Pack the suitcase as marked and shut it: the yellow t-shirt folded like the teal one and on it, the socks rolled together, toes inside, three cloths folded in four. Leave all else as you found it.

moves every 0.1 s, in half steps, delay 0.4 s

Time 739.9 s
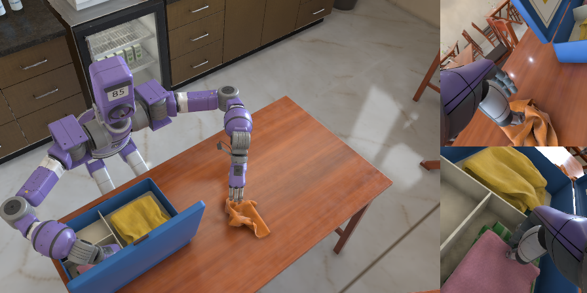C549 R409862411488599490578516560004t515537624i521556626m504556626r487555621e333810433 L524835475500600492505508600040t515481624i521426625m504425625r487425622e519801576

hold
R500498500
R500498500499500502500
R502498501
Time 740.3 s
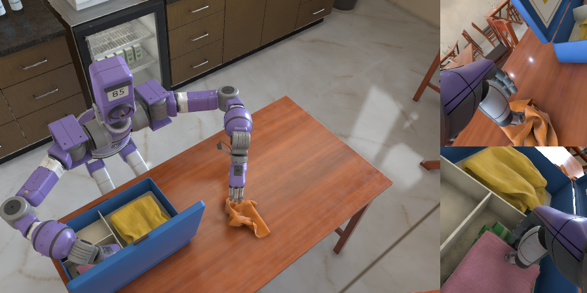C549 R409862411488599490578516560017t515531624i521563625m504562626r487563621e333810433 L524835475500600492505508600040t515481624i521426625m504425625r487425622e519801576

R502498501499500502500
R500494500497500503500
R500492500
R500488500499500502500
R500486500499500502500
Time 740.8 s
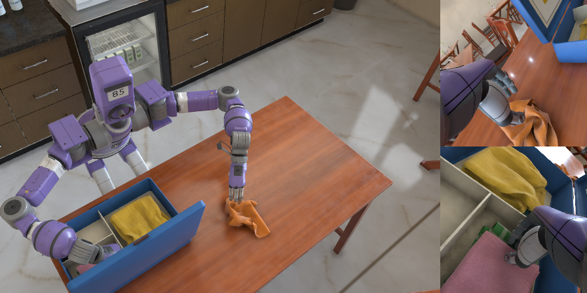C549 R409861411487599490578517560017t515531624i521563625m504562626r487563621e334810433 L524835475500600492505508600040t515481624i521426625m504425625r487425622e519801576

R500484500
R500480500499500502500
R500476500
R502480501499500502500
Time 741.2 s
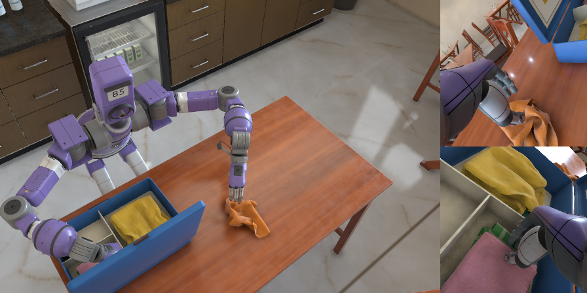C549 R409859411485598489578519560017t515531624i521563625m504562626r487563621e334809433 L524835475500600492505508600040t515481624i521426625m504425625r487425622e519801576

hold
R500498500
hold
hold
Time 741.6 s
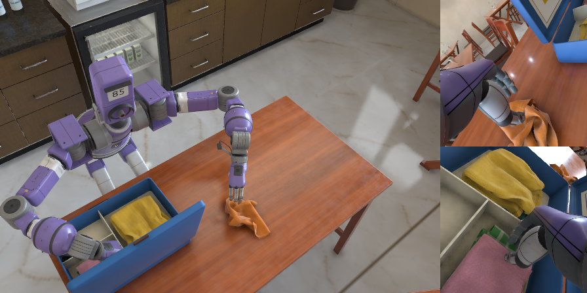C549 R409854411484598488578520559017t515531624i521563625m504562626r487563621e335807432 L524835475500600492505508600040t515481624i521426625m504425625r487425622e519801576

R499478504497500503500t500495500i500505500m500506499r500506500
R496456505495500507500t500494500i500507500m500507499r500507500
R487442501492500510500t500494500i500506500m500506500e501472498
R477442497490500513500
R470452490491500511500
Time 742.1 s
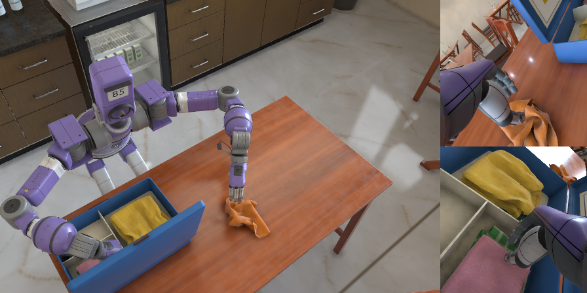C549 R409854412483598488578521559017t515531624i521563625m504562626r487563621e335807432 L524835475500600492505508600040t515481624i521426625m504425625r487425622e519801576

R468472487494500509500
R479488489
R493496495
hold
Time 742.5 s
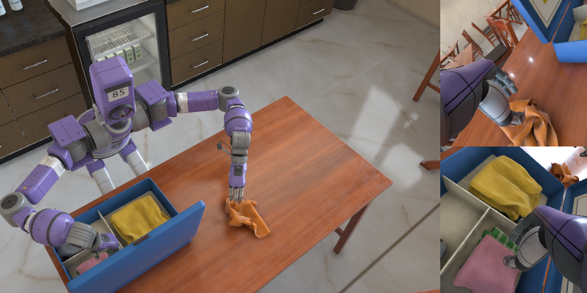C549 R404840411475595480575532558030t515524624i521569625m504569625r487570622e334802432 L524835475500600492505508600040t515481624i521426625m504425625r487425622e519801576

hold
L496504505500492500500t500497500i500503500m500503500r500503500
L491506511500482500500t500495500i500505500m500505500r500505500
L490510515500474500500t500495500m500505500r500505500
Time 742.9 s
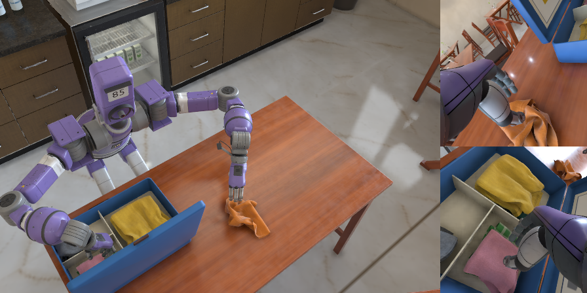C549 R401839409473594480575534557030t515524624i521569625m504569625r487570622e334801432 L524835475500600492505508600040t515481624i521426625m504425625r487425622e519801576

L488514519500470500500t500496500i500505500m500505500r500505500
L488516519500468500500t500496500i500504500m500504500r500504500
L487516516500468500500i500502500m500501500
L489516517500468500500t500499500i500501500m500501500
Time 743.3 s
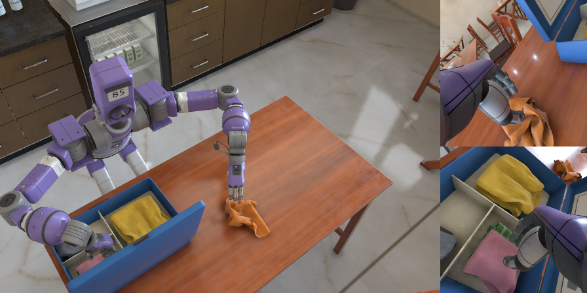C549 R401839409473594480575534557030t515524624i521569625m504569625r487570622e334801432 L522836477501600492493508599032t515477624i521430625m504430625r487429622e518801579

L489518517500468500500t500499500i500502500m500501500
L491518516500468500500t500494499i500504499m500503499
L493520512500468500500t500499500i501500500m500501500
L493520512499468502500i500499500
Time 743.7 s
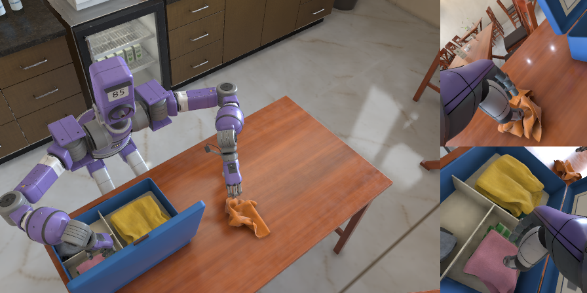C549 R401839409473594480575534557030t515524624i521569625m504569625r487570622e334801432 L520839481503600492472509596025t515473624i521433625m504433625r487433622e517802582

L496520511499468502500
L497522512500466500500e503500488
L495522513500466500500t500501500e503498486
L496524511500468500500
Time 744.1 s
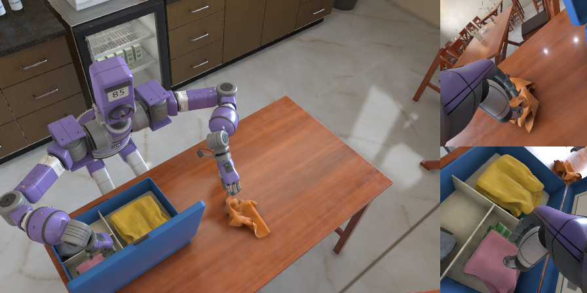C549 R401839409473594480575534557030t515524624i521569625m504569625r487570622e334801432 L518844484505600492447509584022t515471624i521435625m504434625r487433622e517803583

L497526512502468501500
L500526511502468501500
L501526509501468498500
L499522508501474498500
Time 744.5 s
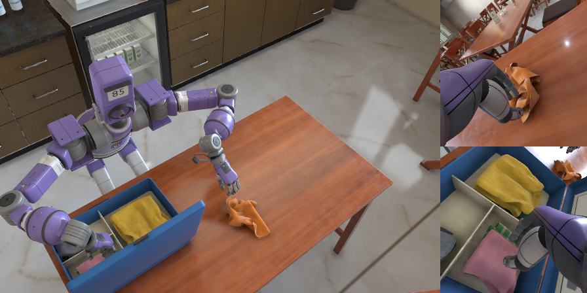C549 R401839409473594480575534557030t515524624i521569625m504569625r487570622e334801432 L517849487506600493427509568023t515472624i521434625m504434625r487433622e518804581

L500516506500482500500
L501508503500490500500
hold
hold
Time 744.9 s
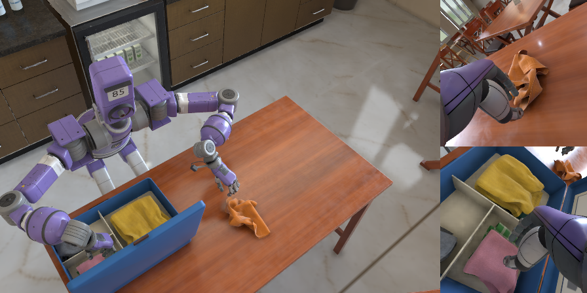C549 R401839409473594480575534557030t515524624i521569625m504569625r487570622e334801432 L517854489508600495414509550024t515473624i521434625m504434625r487433622e519806576

L500500500
hold
L499502502
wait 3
L496516494500492500500
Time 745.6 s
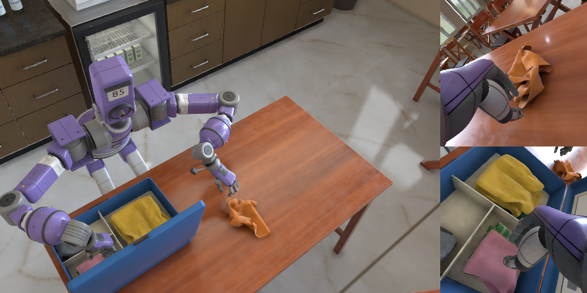C549 R401839409473594479575534557030t515524624i521569625m504569625r487570622e334801432 L518855490508600496412509546024t515473624i521434625m504434625r487433622e519807575

L495532491500484500500
L497536492500482500500
L499530497500484500500
L503526499500490500500e500504483
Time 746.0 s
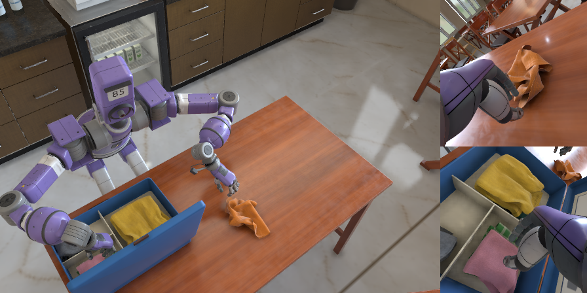C549 R401839409473594479575534557030t515524624i521569625m504569625r487570622e334801432 L517857490508600496411509544024t515473624i521434625m504434625r487433622e519807573

L505520498500496500500
L508512497
L507508499
L507506499
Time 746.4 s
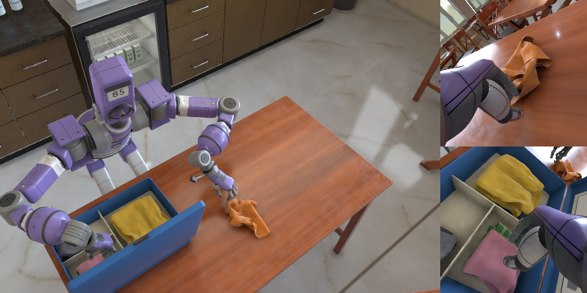C549 R401839409473594479575534557030t515524624i521569625m504569625r487570622e334801432 L517863489508600497406509534024t515473624i521434625m504434625r487433622e519810569

L505504498
hold
hold
hold
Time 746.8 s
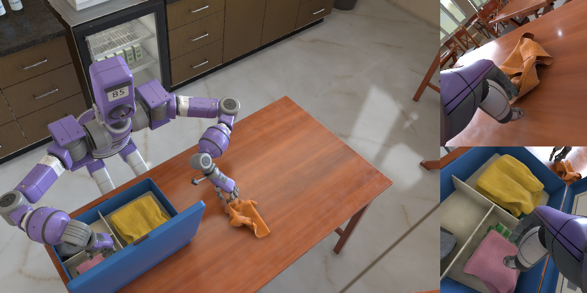C549 R401839409473594479575534557030t515524624i521569625m504569625r487570622e334801432 L519866488508600497406509534024t515473624i521434625m504434625r487433622e519811568

L503500499t500495500i500504500m500505500r500505500
L505500498
L505500498i500504500m500505500r500505500
L506500496t500496500i500504500m500506500r500505500
L506500496t500496500i500504500m500505500r500505500
L506502496t500496500i500505500m500506500r500505500
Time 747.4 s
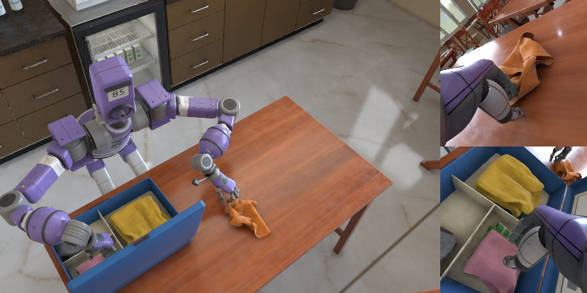C549 R401839409473594480575534557030t515524624i521569625m504569626r487570622e334801432 L519866488509600497406509534020t515471624i521436625m504436626r487436622e519811568

L505502498t500496500i500505500m500506500r500505500
L505500498t500496500i500505500m500506500r500505500
L505500498t500496500i500505500m500506500r500505500
L503500497t500496500i500505500m500506500r500506500
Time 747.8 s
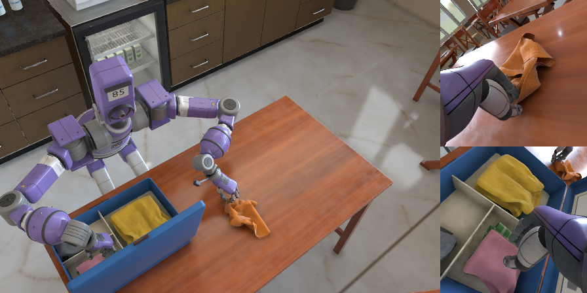C549 R401839409473594480575534557030t515524624i521569625m504569625r487570622e334801432 L521866487508600497406509534009t515466624i521441625m504443626r487442622e519811568

L503500499t500496500i500505500r500506500
Lt500495500i500506499
Lt500493499
Lt500493499i500505498
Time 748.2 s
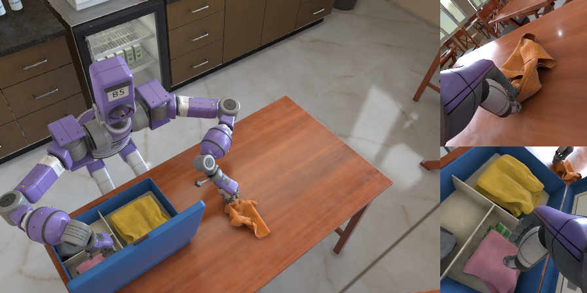C549 R401839409473594480575534557030t515524624i521569625m504569625r487570622e334801432 L522866486508600497406509534000t515461624i521446626m504450626r487448622e519811567

Lt500492497i500505498m501503498
Lt501488495i499508497m501504497
Lt501485494i499510496m501505497
hold
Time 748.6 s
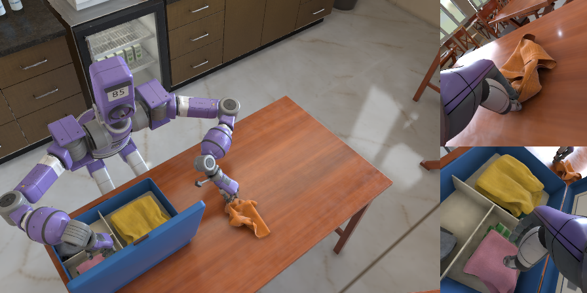C549 R401839409473594480575534557030t515524624i521569625m504569626r487570622e334801432 L522866486508600497406509534000t515461626i521449626m503452626r487453622e519811568

Li499509497
hold
R500498500
R500494500501502498500 L499492502
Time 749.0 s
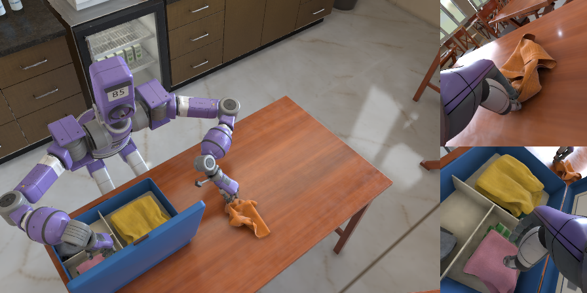C549 R401839409473594480575534557030t515524624i521569625m504569625r487570622e334801432 L522866486508600497406509534000t515460625i522450626m504452626r487453622e519811568

R502488501504504495500 L499482502501502498500
R504484501506508491500 L497474501499506497500
R506480500506508490500 L497470501497508497500
R506480500507508488500 L498466499498508495500
